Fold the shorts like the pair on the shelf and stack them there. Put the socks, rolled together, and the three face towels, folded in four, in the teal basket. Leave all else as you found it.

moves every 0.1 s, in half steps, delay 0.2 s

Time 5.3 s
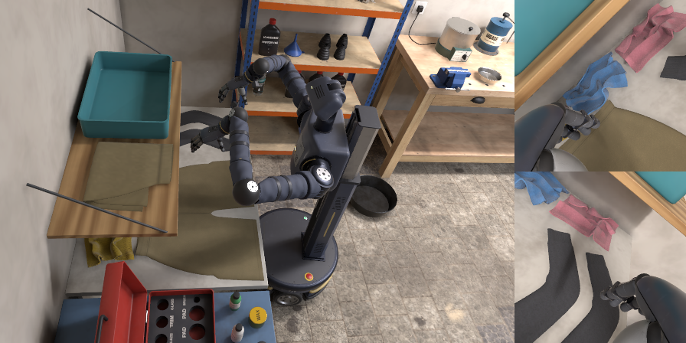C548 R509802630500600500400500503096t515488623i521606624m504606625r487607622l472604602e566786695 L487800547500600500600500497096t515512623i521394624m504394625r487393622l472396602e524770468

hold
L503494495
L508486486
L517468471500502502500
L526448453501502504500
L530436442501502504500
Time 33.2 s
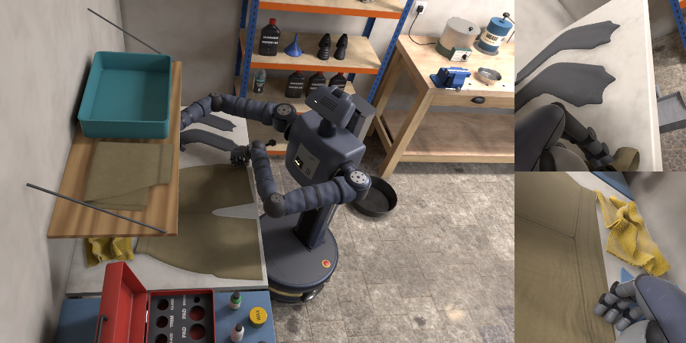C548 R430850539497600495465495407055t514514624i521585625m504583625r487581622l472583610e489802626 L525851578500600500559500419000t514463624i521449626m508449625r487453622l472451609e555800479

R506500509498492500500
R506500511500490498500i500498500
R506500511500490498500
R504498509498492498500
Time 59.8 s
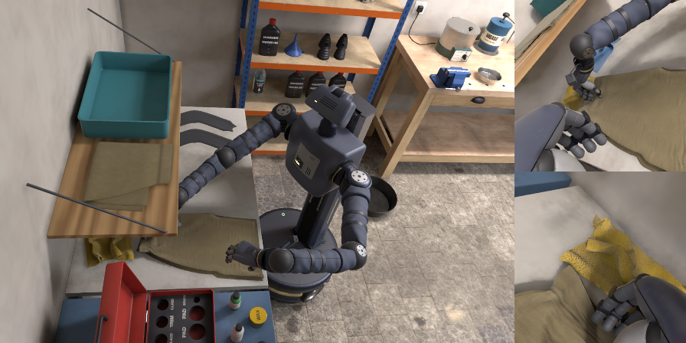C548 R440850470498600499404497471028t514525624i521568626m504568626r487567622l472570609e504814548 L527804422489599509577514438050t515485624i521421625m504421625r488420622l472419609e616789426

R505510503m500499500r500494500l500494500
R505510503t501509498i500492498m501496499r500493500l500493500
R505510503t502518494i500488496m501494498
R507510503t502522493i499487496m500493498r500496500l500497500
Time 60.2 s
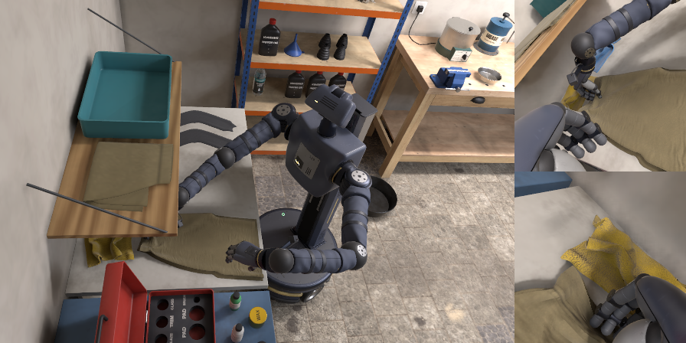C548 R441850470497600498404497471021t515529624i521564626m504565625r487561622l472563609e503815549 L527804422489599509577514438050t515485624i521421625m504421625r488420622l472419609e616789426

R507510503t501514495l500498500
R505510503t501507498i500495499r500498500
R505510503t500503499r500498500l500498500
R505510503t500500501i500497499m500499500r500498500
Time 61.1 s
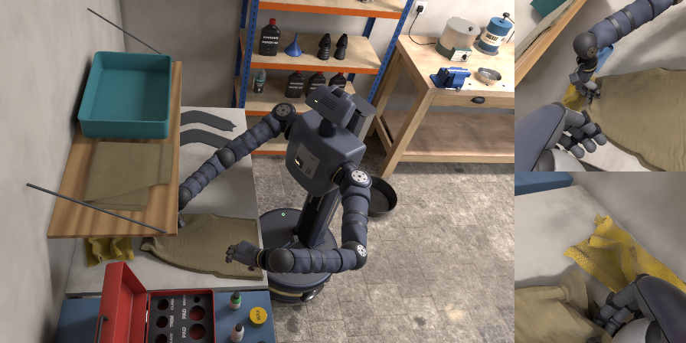C548 R442851471498600498404497471006t516537623i521558625m504559624r487556622l473557609e503817550 L527804422489599509577514438050t515485624i521421625m504421625r488420622l472419609e616789426

Rt499497501i500500501
hold
Rt500501500i500498500m500499501r500499500
Rt501511497i500493498m500496500r500498500l500499500
Rt502521492i499488495m501494498
Rt503524489i499486494m501493497l500498500
Rt502522490i499486494m500493497r500498500
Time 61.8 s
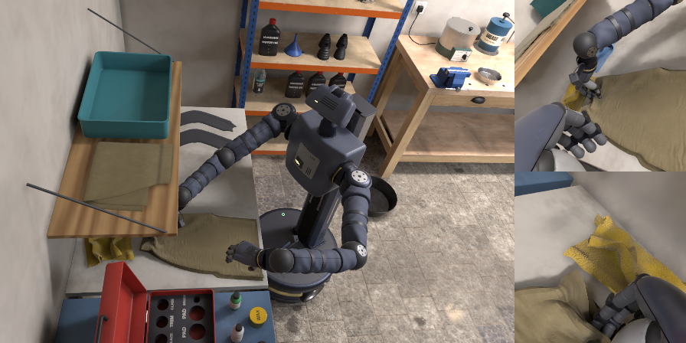C548 R442851471498600498404497471004t516538623i521556625m504558625r487554622l472556609e503817550 L527804422489599509577514438050t515485624i521421625m504421625r488420622l472419609e616789426

Rm500494498
hold
R500510502t503521490m501494498l500499500
Rt503522490i500485494r500499500
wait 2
Ri498484494m500493497r500499500
R500502500500500500500l500499500
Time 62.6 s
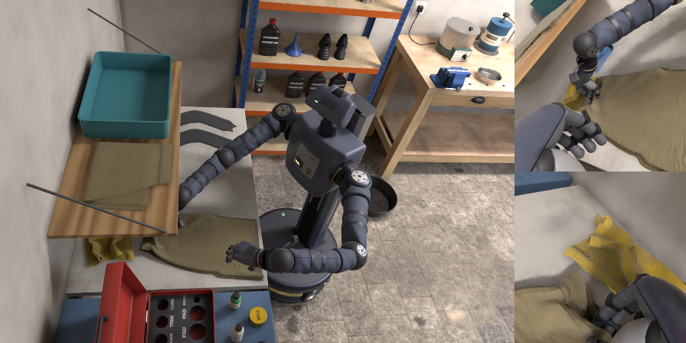C548 R442851471498600498404497471000t517541622i522556625m505556624r487552622l472553609e503817550 L527804422489599509577514438050t515485624i521421625m504421625r488420622l472419609e616789426

R502504500500500502500
R504506501501502506500t502522490r500499500
R509498503498502513500
R513490504495500519500i499483493
R515484503494500521500r500499499l500499500
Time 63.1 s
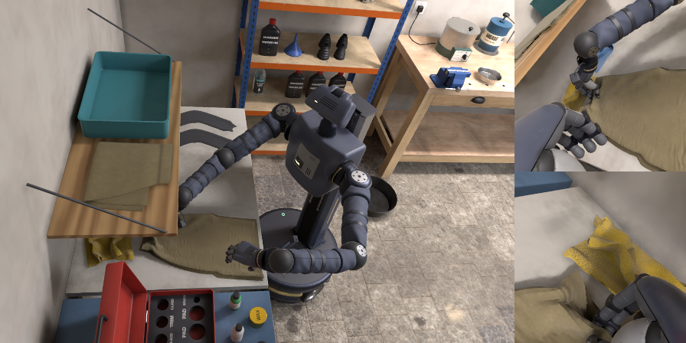C548 R443850471494600498404494472000t516542622i521557626m504555624r487551622l472552609e503819551 L527804422489599509578514438050t515485624i521421625m504421625r488420622l472419609e616789426

R517478503494500523500m500493497
R519474503494500525500
R523474502492500526500r500499500
R525474504492500524500
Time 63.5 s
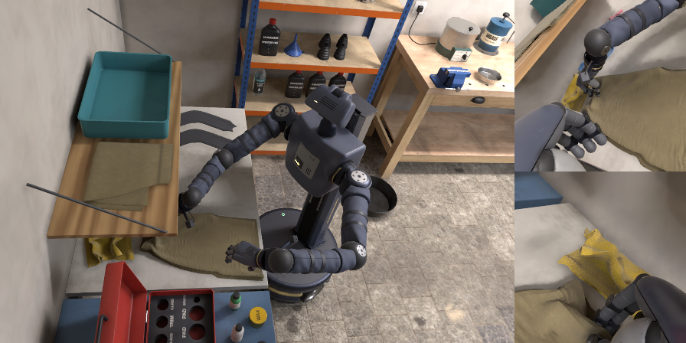C548 R445846471478597494407477472000t516542622i521557626m504555624r487550621l472552609e502826557 L526804422489599509578514438050t515485624i521421625m504421625r488420622l472419609e616789426

R527472505494500521500i499482493
R527470503495500515500
R527470503498500511500
R531468503499500506500t503522490
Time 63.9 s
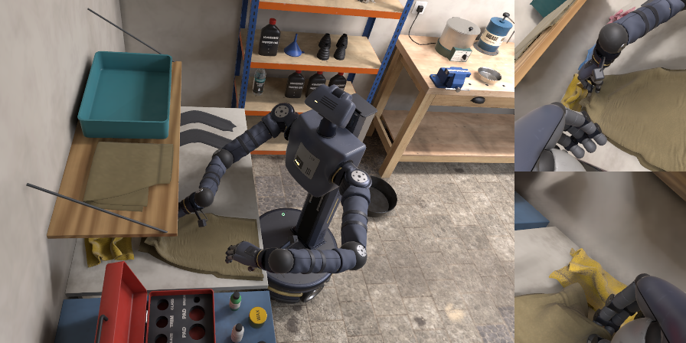C548 R450840472462592489412460474000t516543622i520557626m504555625r487550622l472551609e502830561 L526804422489599509578514438050t515485624i521421625m504421625r488420622l472419609e616789426

R535466504499498504500
R540464505499498504500
R542464507500498502500e496492501
R545464504500496502500i501481492m501492497r500499500
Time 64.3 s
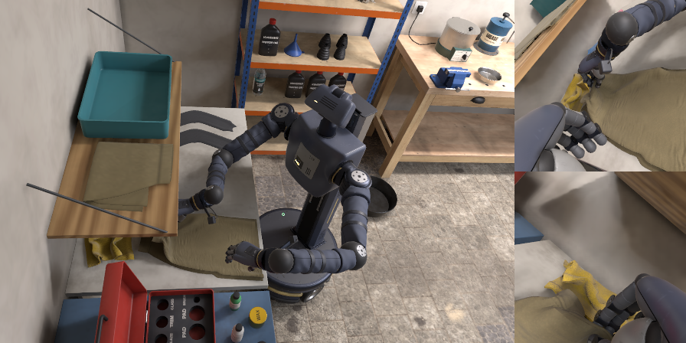C548 R457833472457589487415455474000t515543622i519557626m504555625r487550622l472551609e502830561 L526804422489599509578514438050t515485624i521421625m504421625r488420622l472419609e616789426

R543464504
R533474504500498500500
R521482502i496484493l500499500
hold
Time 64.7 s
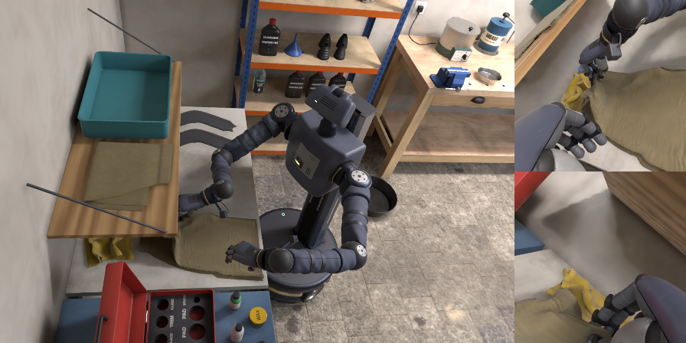C548 R466826473456589486416454472000t516543622i524555626m505555625r487549622l472551609e502828560 L526804422489599509577514438050t515485624i521421625m504421625r488420622l472419609e616789426

hold
Ri497483493
hold
hold
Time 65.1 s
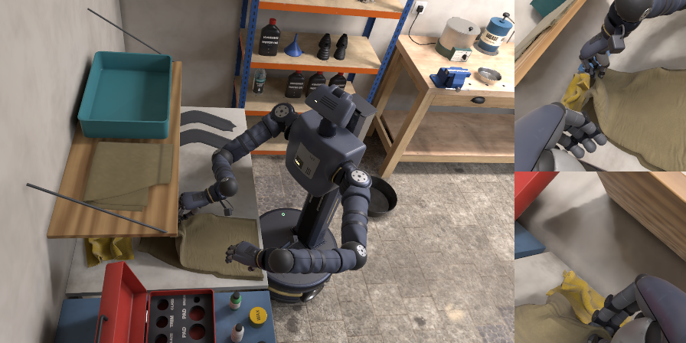C548 R468824474456589486416454472000t515543622i522555626m505554625r487549622l472550609e502828560 L526804422489599509578514438050t515485624i521421625m504421625r488420622l472419609e616789426

Rr500499500
hold
R498502500
R492506499
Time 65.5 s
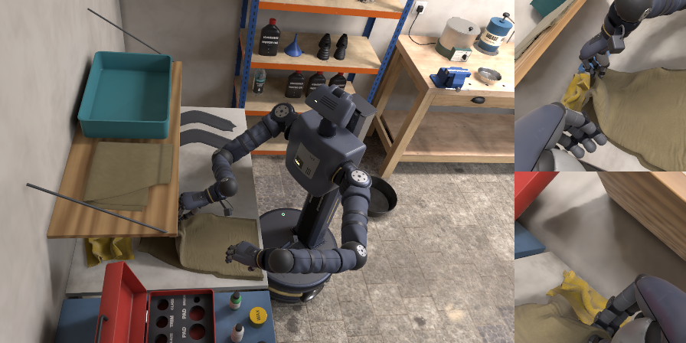C548 R468824473456589486416454472000t514543622i519555626m505555625r487549622l472550609e502828560 L526804422489599509578514438050t515485624i521421625m504421625r488420622l472419609e616789426

R479514498t504523489
R465524498500502500500
R457530498500504498500
R455530496
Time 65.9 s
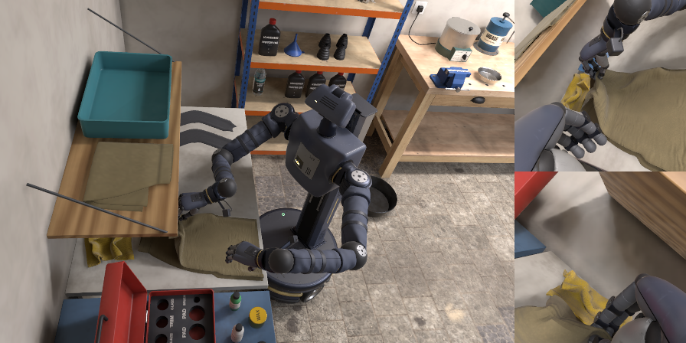C548 R465827473456589486416454472000t514543622i519555626m505555625r487549622l472550609e502829561 L527804422489599509578514438050t515485624i521421625m504421625r488420622l472419609e616789426

R456530494500502498500
R457530496500502498500
R457530496499502496500
R455532496503500491500
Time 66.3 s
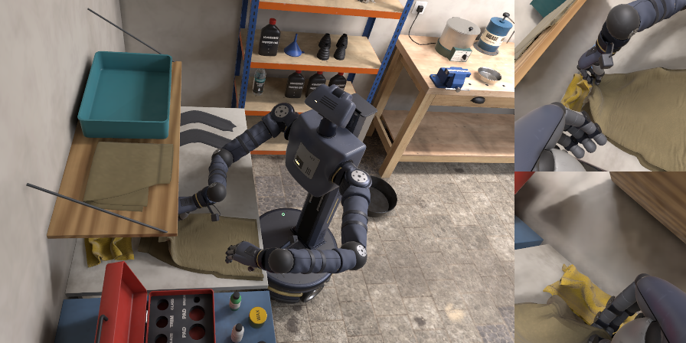C548 R455833472458590487414456474000t514543622i519555626m505555625r487549622l472550609e502829561 L526804422489599509578514438050t515485624i521421625m504421625r488420622l472419609e616789426

R454530494503500485500e494480489
R454530494506500479500
R460528495508500476500
R473524495506500477500
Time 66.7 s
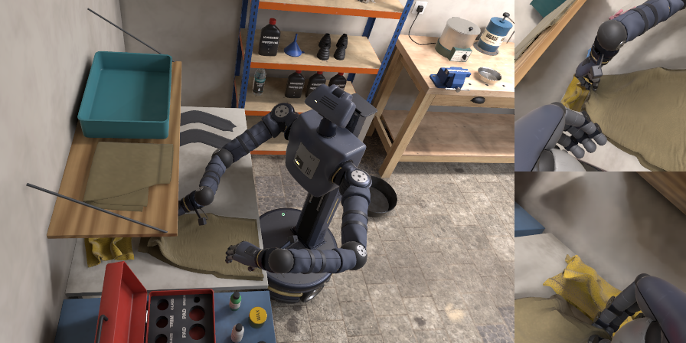C548 R445840471465593490411464473000t514543622i519555626m505555625r487548622l472550609e501825558 L527804422489599509578514438050t515485624i521421625m504421625r488420622l472419609e616789426

R481520497506500479500
R487518498506500479500
R492512499505500483500
R496506501502500489500
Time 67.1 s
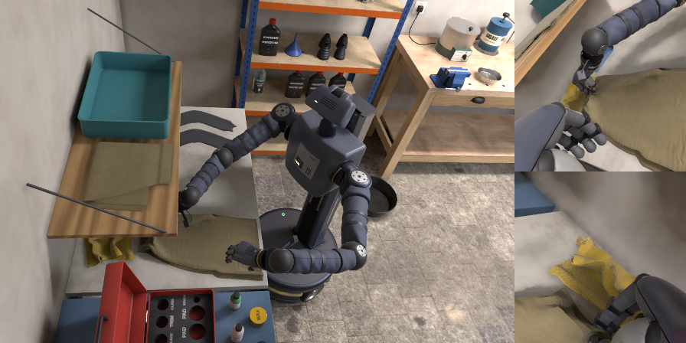C548 R440846470482598495406481472000t514543622i519555626m505555625r487548622l472550609e502819553 L527804422489599509578514438050t515485624i521421625m504421625r488420622l472419609e616789426

R498504500501500494500
hold
hold
hold
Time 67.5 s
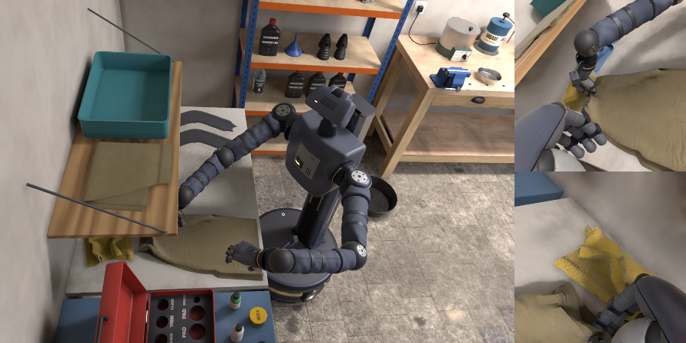C548 R440848470490599497405490471000t514543622i519555626m505555625r487548622l472550609e502817551 L527804422489599509578514438050t515485624i521421625m504421625r488420622l472419609e616789426

Rt503517493i501488495m500496498r500504501l499504501
Rt501493502i502509501m499515502r499518503l496518503
R500500500t500465503i502531501m499533501r498536502l498538500
R502498500t500454502i501536500m500538500r500542499l500535498
Rt500460500i500529499m500525499r501531497l503528494
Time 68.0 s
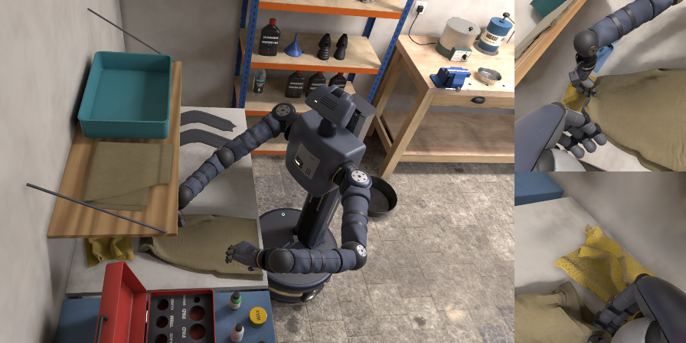C548 R440848470490599497405489471004t515541623i520559626m504561626r486559624l469561612e502817551 L527804422489599509578514438050t515485624i521421625m504421625r488420622l472419609e616789426

R504498499500500502500t500480498i500516498m500514498r502515497l503513495
Rm500506499r501506499l502508497
R502500500l501504498
hold
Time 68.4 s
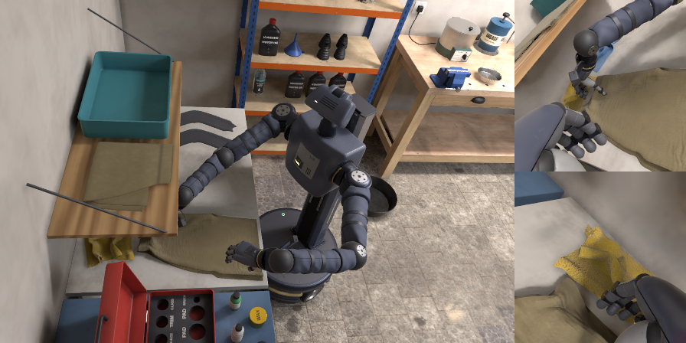C548 R440847470489599497405489471083t515497625i521594626m504595625r487595622l472594607e503818551 L526804422489599509578514438050t515485624i521421625m504421625r488420622l472419609e616789426

R502500500
R504498499
R504498499500500502500t500501500
hold
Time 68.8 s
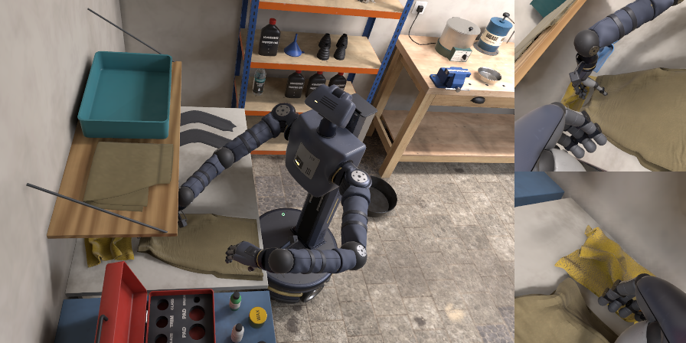C548 R441847470489599497405489471086t515496624i521596626m504597625r487597622l473595607e503818551 L526804422489599509578514438050t515485624i521421625m504421625r488420622l472419609e616789426

hold
R502498500
hold
R504498499498500502500
hold
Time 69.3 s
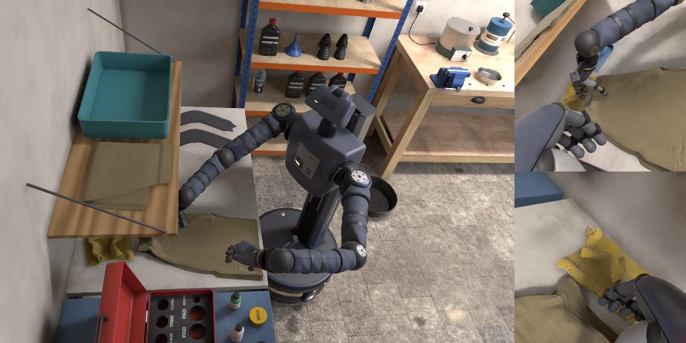C548 R441847470488599497405488471085t515497624i521596626m504597625r487597622l473595607e503818551 L526804422489599509578514438050t515485624i521421625m504421625r488420622l472419609e616789426

R502500502
hold
R502498500
R502498500
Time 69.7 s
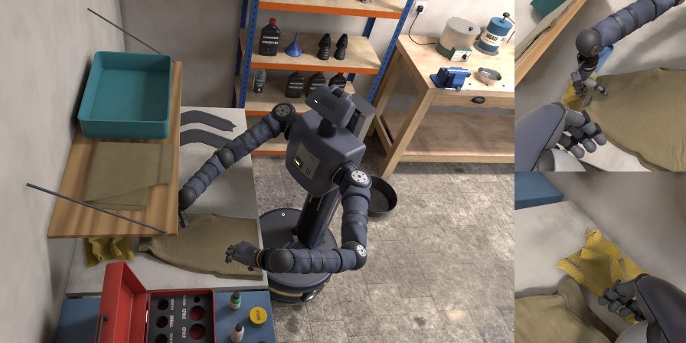C548 R442847470487599496405487472085t515497624i521596626m504597625r487597622l473595607e503819552 L526804422489599509578514438050t515485624i521421625m504421625r488420622l472419609e616789426

R504498499
R504500499500500502500
R502500500
hold
hold
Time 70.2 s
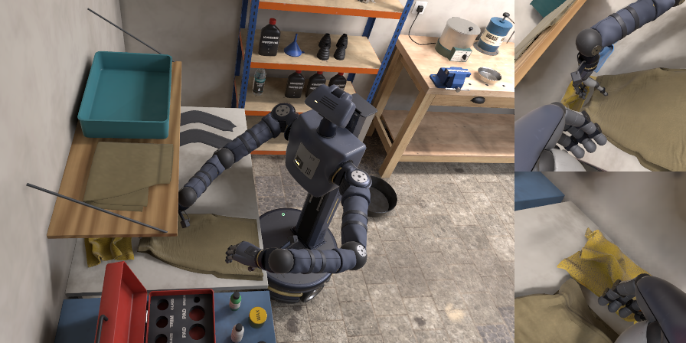C548 R442847469486599497405486472085t515497624i521596626m504597625r487597622l473595607e503819552 L527804422489599509578514438050t515485624i521421625m504421625r488420622l472419609e616789426

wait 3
R500500500500500498500t500506500i500496500m500495500r500496500l500497501
R500502500499500496500
R500504500501502494500i500496500m500495500
R502506500502504489500t500503500i500499500m500499500r500496500
R502508500504504489500t500510500i500495500m500497500
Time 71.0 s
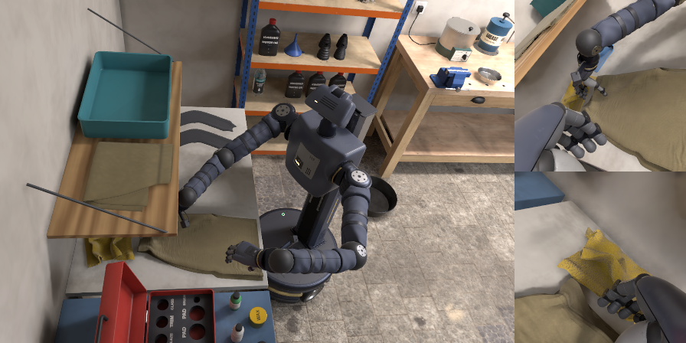C548 R442847469488599496405488472075t515502624i521593625m504593625r487594622l473590609e503818551 L526804422489599509578514438050t515485624i521421625m504421625r488420622l472419609e616789426

R502508498502504489500t500500501i500498500m500499500
R500506498502504489500t500498500m500499500
R500506500502502489500
R502506500503502491500
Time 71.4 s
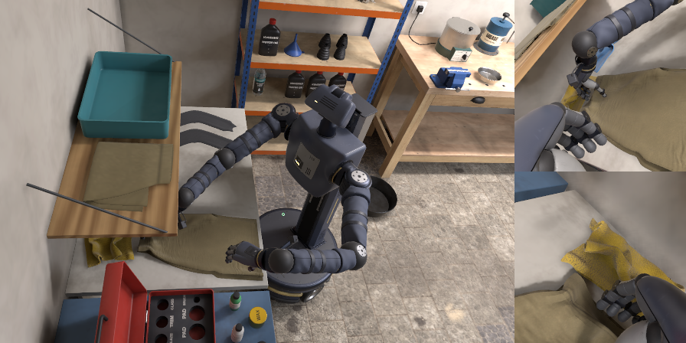C548 R443849469496600499403496475068t515507625i521589626m504590625r487591622l474589609e504815547 L527804421489599509578514438050t515485624i521421625m504421625r488420622l472419609e616789426

R502504500501502494500
hold
R500500502
hold
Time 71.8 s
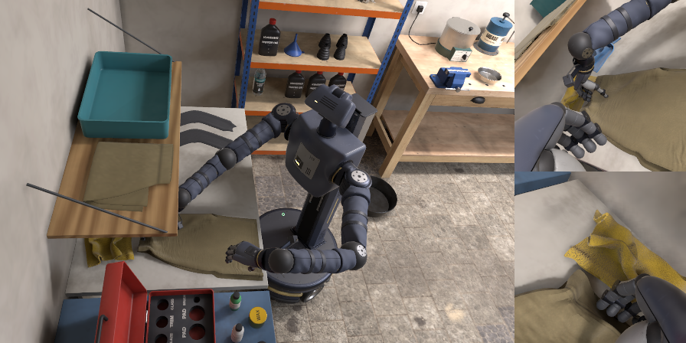C548 R443850469502600500403502476072t515503624i521590625m504590625r487591622l474589609e505813546 L527804421489599509578514438050t515485624i521421625m504421625r488420622l472419609e616789426

hold
hold
R500504500
R500506500
R500508500
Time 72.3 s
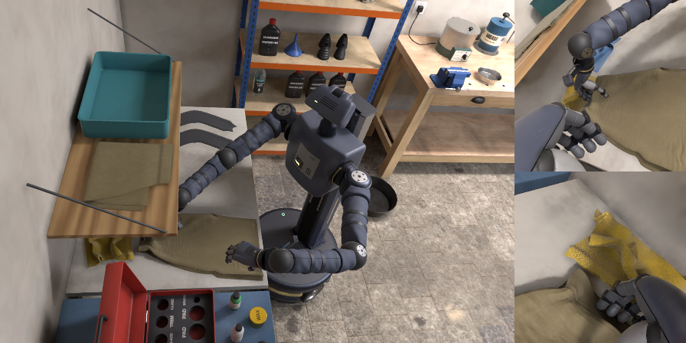C548 R443850469502600500403502476072t515503624i521590625m504590625r487591622l474589609e505813546 L527804422489599509578514438050t515485624i521421625m504421625r488420622l472419609e616789426

R500508500
hold
hold
R500508502
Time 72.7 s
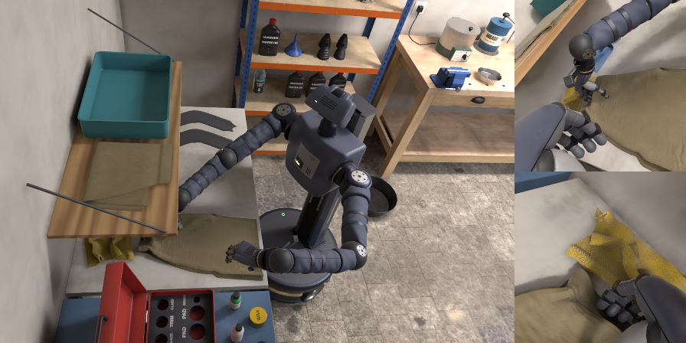C548 R443851469501600500403501476072t515503624i521590625m504590625r487591622l474589609e505813546 L527804422489599509577514438050t515485624i521421625m504421625r488420622l472419609e616789426

hold
hold
Rt500505500i500496500m500496501r500497500l499498500
R502506502t500512500i500488500m500488500r500489500l499490500
R507508503t500512500r500489500
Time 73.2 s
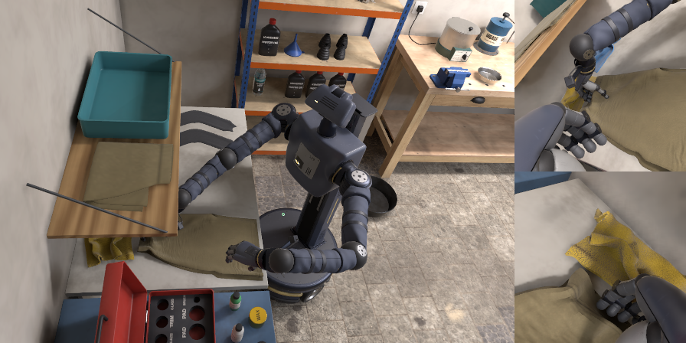C548 R443851469501600500403501476072t515503624i521590625m504590625r487591622l474589609e505814546 L527804422489599509577514438050t515485624i521421625m504421625r488420622l472419609e616789426

R509510503t500505500i500494500m500493500r500494500l499497499
R507508503t501510499i500495500m500498500r500496500l499500499
R507508503t502521497i500489499m500495500r500496500l500499500
R509510503t502529494i500484498m500492499
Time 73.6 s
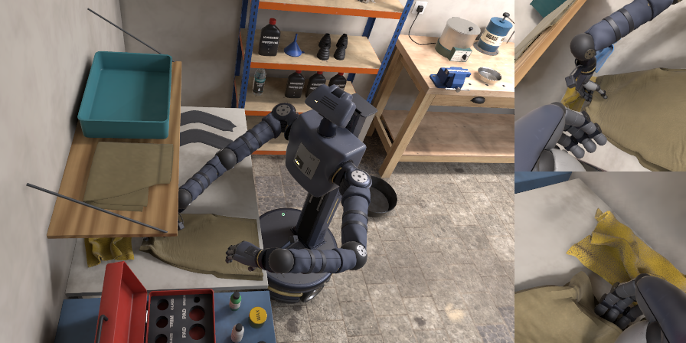C548 R444851469501600500403501476053t515513624i521581625m504581625r487580622l472580609e505815547 L527804422489599509577514438050t515485624i521421625m504421625r488420622l472419609e616789426

R509510504t502525493i500484497m500490498r500494500l500496500
R509510504t501512497i500489498m500491499r500492500l500493500
R509508504t500500501i500495500r500491500l500492500
R509508503t499494503i500498501m500496501l500493500
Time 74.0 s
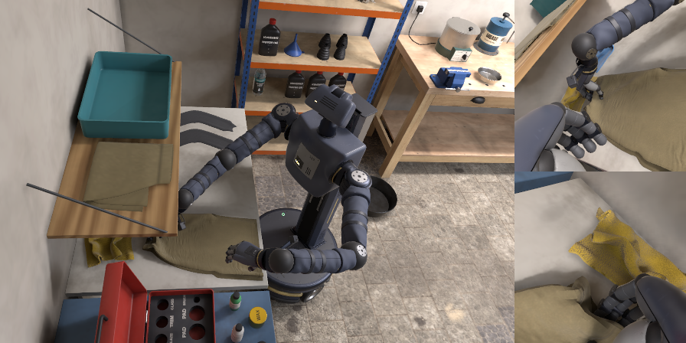C548 R446851470501600500403501476016t517540619i521568624m504574624r487575622l472577609e505817548 L527804422489599509577514438050t515485624i521421625m504421625r488420622l472419609e616789426

Rt499492503i500500501r500494499l500495500
Rt499493503l500496500
R502510502t499494502r500496500
Rl500498500
